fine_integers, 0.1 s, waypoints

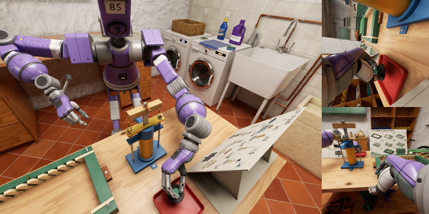R 410 -196 107, 14 59 -80, 98 1 18, 28, tips 15 17 124, 15 77 125, 7 43 74, -10 41 66. L 778 104 66, 67 0 -74, 0 100 0, 13, tips 15 -34 124, 21 -65 126, 4 -58 125, -12 -54 122. Base. Camera 941 -24 572, -74 25 -63, 28 96 5
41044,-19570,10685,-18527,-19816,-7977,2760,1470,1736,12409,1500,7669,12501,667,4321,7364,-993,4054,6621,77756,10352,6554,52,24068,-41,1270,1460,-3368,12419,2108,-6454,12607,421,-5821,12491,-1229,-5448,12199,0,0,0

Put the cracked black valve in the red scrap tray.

41046,-19553,10731,-18528,-19838,-8018,2763,1477,1682,12410,1504,7652,12500,666,4356,7326,-991,4053,6630,78236,10211,5054,22,24027,-8,11,1760,-4767,12019,2019,-5147,12213,373,-5586,12410,-1230,-5492,12200,16,-37,2
